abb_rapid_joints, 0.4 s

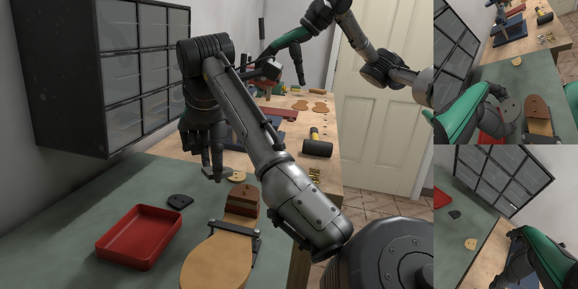R joints 97 63 -57 118 -103 97 -131, 462 -229 276, 0 0 -100, 100 0 0, 96, tips 15 -12 123, 21 106 124, 4 106 125, -13 107 122, -28 104 102. L joints 76 37 -49 91 85 -92 -11, 515 116 156, -16 9 -98, -49 86 16, 48, tips 15 -15 124, 24 -78 126, 6 -78 125, -10 -42 56, -22 -42 51. Torso joints 266. Base. Camera 356 589 400, 29 -88 -36, -94 -33 5
T_ROB_R: MoveAbsJ [97.1,63.4,-56.9,117.9,-103.2,97.4,-130.9], vmax, fine, tool0;
T_ROB_R: g_MoveTo 96.0;
T_ROB_R: Set_thumb [14.9,-12.0,123.1];
T_ROB_R: Set_index [21.1,105.6,124.2];
T_ROB_R: Set_middle [3.9,106.3,125.3];
T_ROB_R: Set_ring [-12.6,106.7,121.6];
T_ROB_R: Set_little [-28.1,104.4,102.2];
T_ROB_L: MoveAbsJ [76.2,36.9,-49.1,90.8,84.8,-92.2,-11.2], vmax, fine, tool0;
T_ROB_L: g_MoveTo 48.0;
T_ROB_L: Set_thumb [15.2,-15.0,124.4];
T_ROB_L: Set_index [23.5,-78.1,125.7];
T_ROB_L: Set_middle [6.0,-77.9,125.4];
T_ROB_L: Set_ring [-10.5,-42.3,55.9];
T_ROB_L: Set_little [-22.0,-41.6,51.0];
Set_torso [266.5];
Set_base [0.0,0.0,0.0];

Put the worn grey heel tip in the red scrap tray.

T_ROB_L: MoveAbsJ [77.1,32.0,-47.9,68.9,83.0,-85.8,-32.3], vmax, fine, tool0;
T_ROB_L: g_MoveTo 33.4;
T_ROB_L: Set_thumb [16.3,-33.0,121.5];
T_ROB_L: Set_index [22.5,-67.9,124.5];
T_ROB_L: Set_middle [6.0,-68.5,123.4];
T_ROB_L: Set_ring [-10.7,-42.5,55.6];
T_ROB_L: Set_little [-21.3,-40.7,51.8];
Set_base [0.1,-0.1,0.0];
